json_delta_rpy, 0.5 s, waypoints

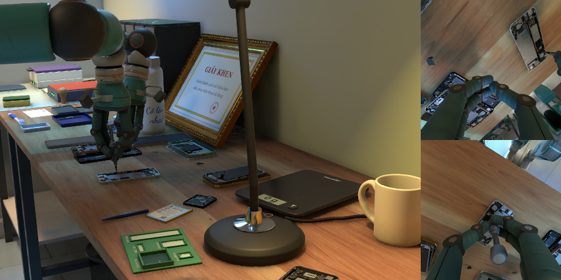R 515 -91 71, 0 0 -100, -51 86 0, 4, tips 0 -9 145, 12 9 146, -12 13 146. L 580 46 55, -29 -12 -95, -70 -65 29, 0, tips 0 6 145, 12 -4 146, -12 -3 146. Base. Camera 172 -1256 391, 43 87 -25, 90 -45 -2

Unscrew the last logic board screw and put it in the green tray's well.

{"right": {"position": {"x": -2.7, "y": 3.8, "z": 0.0}, "rotation": {"roll": 0.0, "pitch": -0.1, "yaw": -60.0}, "grip": 0.00, "thumb": {"thumb_x": 0.0, "thumb_y": 20.1, "thumb_z": -11.2}, "index": {"index_x": 0.0, "index_y": -11.2, "index_z": -5.1}, "middle": {"middle_x": 0.0, "middle_y": -22.0, "middle_z": -11.0}}, "left": {"position": {"x": -0.1, "y": 0.0, "z": -0.4}, "thumb": {"thumb_x": 0.0, "thumb_y": -1.8, "thumb_z": -0.7}, "index": {"index_x": 0.0, "index_y": 1.5, "index_z": -0.8}, "middle": {"middle_x": 0.0, "middle_y": 1.5, "middle_z": -0.5}}, "base": {"forward": 0.2, "left": 0.0, "turn_left": 0.0}}
